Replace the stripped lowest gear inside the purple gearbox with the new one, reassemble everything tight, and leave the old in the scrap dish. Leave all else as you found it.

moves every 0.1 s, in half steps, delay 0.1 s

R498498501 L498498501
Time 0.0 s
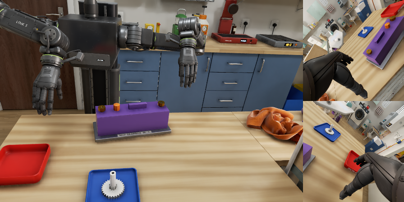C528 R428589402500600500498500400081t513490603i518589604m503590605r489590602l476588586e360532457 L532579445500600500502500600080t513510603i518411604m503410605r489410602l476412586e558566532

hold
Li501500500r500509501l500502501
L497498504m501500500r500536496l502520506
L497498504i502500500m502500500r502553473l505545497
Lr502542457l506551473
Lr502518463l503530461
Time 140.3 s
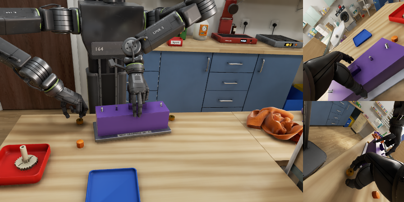C528 R437611422500600500595500531032t512517604i520561605m506561605r492534556l482533550e353539440 L490596419499600498469501595080t513509604i520412605m506412605r492466555l482467549e545515468

L604482558502454499500t500488500i500512500m500511500e556476555
R509498504500500500500 L611490562502452499500t500489500i500511500m500512500e546468557
L611494562502450499500t500488500i500511500m500512500e542470559
L611506562502452499500t500497500i500503500m500505500e546484557
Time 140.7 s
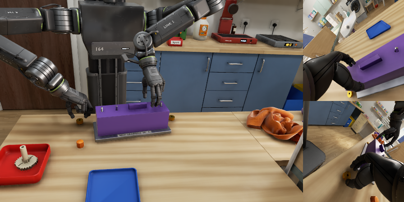C528 R440610422500600500595500531032t512517604i520561605m506561605r492534556l482533550e355539437 L505592427499600498449501586053t513494605i520429606m506427606r492466555l482467550e553510476

L608526561503452501500t500492499i500503499m500502499r500500499e549508550
L590554550502460499500t500499500i500503500m500503500r500501500
L563586534502472499500t500496500i500505500m500505500
L533596518t500497500i500502500m500502500
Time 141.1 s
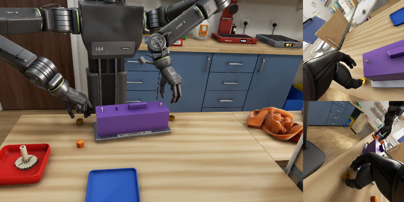C528 R440610422500600500595500531032t512517604i520561605m506561605r492534556l482533550e355539437 L522595436499600499428500570038t513486604i520435605m506434605r492466555l482467550e560510485

L514584508t501486498i499506499m499506498r500499498l500500498
L503558505t499500500i500501500m500501500r500499500l500501500e494536473
L500530504t500493499i500505500m500505500r500500499l500500499
L500512504500500500500t499505501i501498501m500499501r500500501l500500501
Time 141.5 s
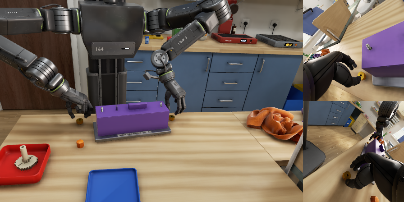C528 R440610422500600500595500531032t512517604i520561605m506561605r492534556l482533550e355539437 L527609438500600500424500565026t513478604i519440605m505440604r492466554l482467549e562519481

Li500498500
hold
Lt500502500
hold
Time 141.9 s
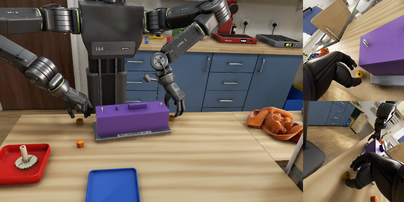C528 R440610422500600500595500531032t512517604i520561605m506561605r492534556l482533550e355539437 L527611438500600500424500565031t512483605i520439605m505439605r492466555l482467550e561519480

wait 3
R501512502 L499510503
R500524500t500502500i500498500m500497500 L499522503t500497500i500502500m500503500
R500532500t500505500i500496500m500495500 L499530503t500495500i500504500m500505500
R500530500m500495500 L499530503t500495500i500504500m500505500
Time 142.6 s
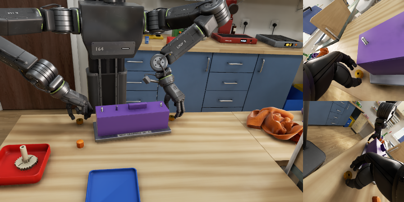C528 R440613422500600500595500531029t512518604i520560605m506560605r492534556l482533550e356539437 L527613438500600500424500565029t512482604i520440605m505440605r492466555l482467550e561520479

R499520503t500504500i500496500m500495500 L501520502t500495500i500504500m500505500
Rt500504500i500496500m500496500 Lt500496500i500504500
Ri500496500 Lt500499500i500499500m500501500
Rt501503499i499500500m500498499 L499500503t501493498i500502499m500503498r500500499l500500499
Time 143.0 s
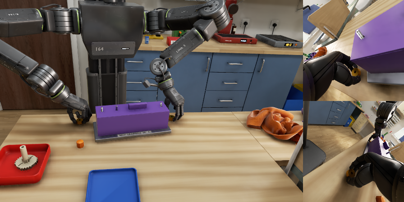C528 R440616422500600500595500531020t512523604i520556605m506554605r492534556l482533550e356541436 L527616438500600500424500565020t512477605i520444605m505445606r492466555l482467550e561523478

R501500502t501511497i499497499m499495498r500500498l501500498 Lt502487496i499505498m500506497r500500497l500500498
R501496502t502518494i499493498m499492496 L499496503t502485495i499507498m500507497l501500498
R501474502t502518494i499491497m499491496r500500497 L501474502i499507498m500507497r500500498l501499498
R503446501t502519494i499489497m500490496l501500498e494478506 L501446502500498500500t501485495i499509498m500508497r500500498l501499498e501460518
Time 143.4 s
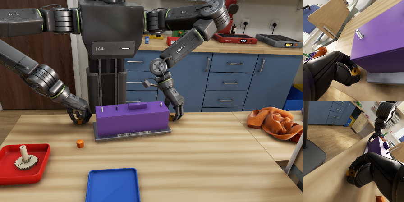C528 R440616422500600500595500531017t513525604i520556605m505553605r492534554l482533548e356541436 L527616438500600500424500565017t513475604i520444605m505446605r492466553l482467548e561524478

R512412498500488500500r500500498e503466501 L497408499500492500500r500500498l500500498e497436527
R526388490500472500500r500500498l500500498e522458485 L490382494500482500500t501485495r500500498l500500498e477410524
R552386475500444500500t502520493r500500498l500500498 L477380479502456499500t501483494i499510497m499509497r500500498l500500498e429388496
R579396460500420500500r500500498 L461392463502426499500t502481493i499511497r500500498e375380465
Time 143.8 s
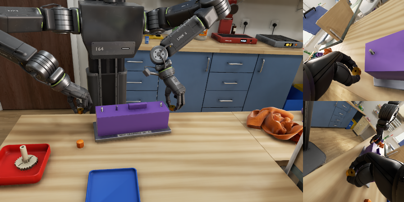C528 R443602421500600500592500539016t513525604i521555605m505552605r492533551l482533546e356536437 L526602437500600499420500560016t513474604i520444605m505447604r492466550l482467545e561515481

R599416451500400500500t501519493r500500498l500501498 L447416447500400500500t502480493m499509497r500499498l500499498e338400440
R607434449502394499500r500500498 L439438440500390500500t502479492i498512496m500510496e332434434
R590462463502412499500t501518494i498490497m500491497r500501498 L443468452498404501500m500509496r500499499e365474440
R564486480502438499500t502517494l500501499 L455490465498428501500t502480492r499499499l500499499e403500454
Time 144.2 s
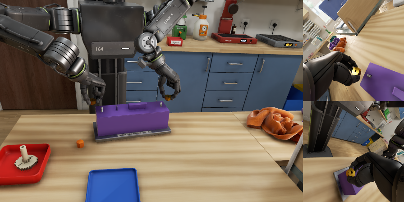C528 R457589412500600500559500581016t512525604i521555605m505553605r492533549l482534544e377531424 L518589429500600500401500512015t512474604i520445605m505448605r492465548l482466543e539498475

R535498492499466498500i498491497e566500483 L473502485498458501500t502481494i498511497m500508497e444510470
Rt502515495i498492497m499492496r500501499 Lt502482494
Rt502514496m499493497 Lt502483494m500507497r500499499
Rt502513496i499493498 Lt502485495i499509497m500506497
